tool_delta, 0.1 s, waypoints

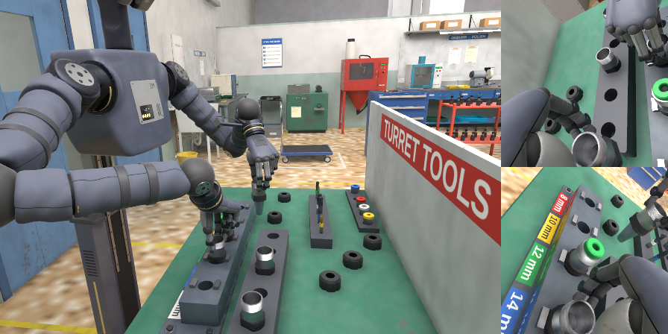R -92 386 687, 0 100 0, 32 0 95, 31, tips 16 18 124, 24 65 125, 7 64 124, -11 42 56, -22 42 51. L 13 312 864, 1 100 0, -35 1 94, 32, tips 14 -20 125, 24 -66 126, 6 -67 125, -10 -41 57, -22 -42 51. Base. Camera 494, -1 29 96, 100 4 0

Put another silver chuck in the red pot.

R499501502500500501485t501527494i498488496m500491497r501499501l501500500 L503528500500500511485t503474493i498514496m499510496r500500500l501500500 B500500500
